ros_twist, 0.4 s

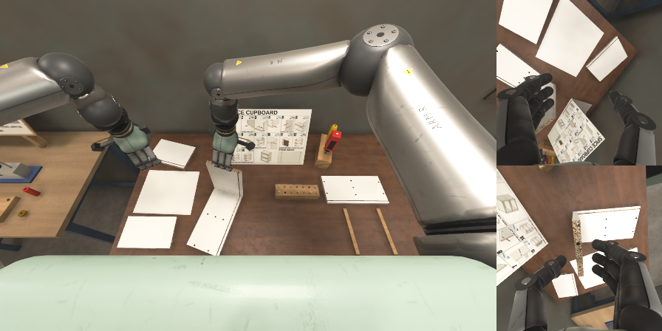R 501 77 309, -4 5 -100, -94 33 6, 40, tips 0 -29 145, 23 28 147, 0 28 147, -23 28 147. L 499 349 360, 23 8 -97, 87 43 24, 89, tips 0 57 146, 23 -49 147, 0 -49 147, -23 -49 147. Base. Head 0 57. Camera 126 3 857, 54 0 -84, 0 -100 0

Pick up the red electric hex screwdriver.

right_twist: {linear: {x: 0.000, y: 0.000, z: 0.000}, angular: {x: 0.00, y: 0.00, z: 0.00}}
right_gripper: {position: 0.040}
right_thumb: {thumb_x: 0.000, thumb_y: 0.000, thumb_z: 0.000}
right_index: {index_x: 0.000, index_y: 0.000, index_z: 0.000}
right_middle: {middle_x: 0.000, middle_y: 0.000, middle_z: 0.000}
right_ring: {ring_x: 0.000, ring_y: 0.000, ring_z: 0.000}
left_twist: {linear: {x: 0.001, y: 0.001, z: 0.000}, angular: {x: 0.00, y: 0.00, z: 0.00}}
left_gripper: {position: 0.067}
left_thumb: {thumb_x: 0.000, thumb_y: -0.028, thumb_z: -0.001}
left_index: {index_x: 0.000, index_y: 0.015, index_z: 0.000}
left_middle: {middle_x: 0.000, middle_y: 0.012, middle_z: 0.000}
left_ring: {ring_x: 0.000, ring_y: 0.009, ring_z: 0.000}
cmd_vel: {linear: {x: 0.000, y: 0.000}, angular: {z: 0.000}}
head: {pan: 0.00, tilt: 0.00}
